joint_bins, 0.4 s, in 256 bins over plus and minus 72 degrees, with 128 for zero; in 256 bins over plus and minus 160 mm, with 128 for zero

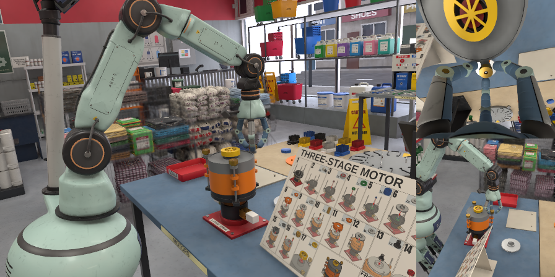R joints 11 16 99 2 58 -60, 463 -87 1043, 0 0 -100, 67 75 0, 33, tips 0 -25 147, 21 12 146, -21 12 146. Torso joints 273. Base. Camera -186 -898 1327, 50 83 -24, 85 -53 -8

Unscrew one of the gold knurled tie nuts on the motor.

128 128 128 128 128 219 60 128 128 128 128 128 128 128 128 128 128 128 128 128
